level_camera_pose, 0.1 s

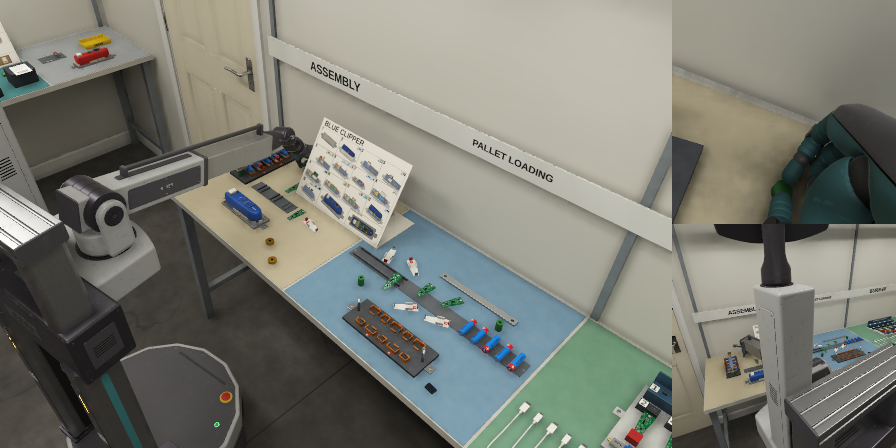R -121 1245 1831, -7 99 16, 90 0 43, 0, tips 18 35 104, 19 59 104, 7 34 82, -8 30 74, -18 32 66. Base. Camera 2065, -1 65 76, 100 1 0
R470811708493599516590500543000t500500500i500500500m500500500r500500500l500500500 B500500500

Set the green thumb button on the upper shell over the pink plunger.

R470808708t500501499i500498499r500500499l501500500
